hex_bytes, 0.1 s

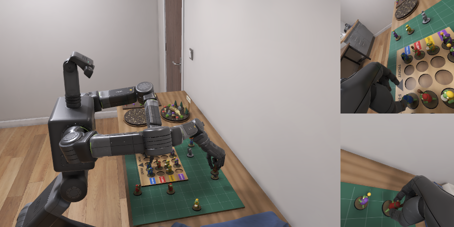R 201 763 1091, 0 100 -3, 97 0 -25, 5, tips 15 31 124, 16 59 126, 7 43 70, -10 41 62, -21 39 56. L -121 794 1225, -2 100 1, 56 1 -83, 22, tips 15 -21 124, 15 -72 126, 7 -43 71, -9 -40 63, -22 -39 57. Base. Camera 875, 0 41 91, 100 1 0

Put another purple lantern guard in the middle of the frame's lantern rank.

85A7697F97EF7EA5E8FFF8008008008008008008008008008008008008008008008387527DC7F7805793C04800800800800800800800800812800800800800800800800800800
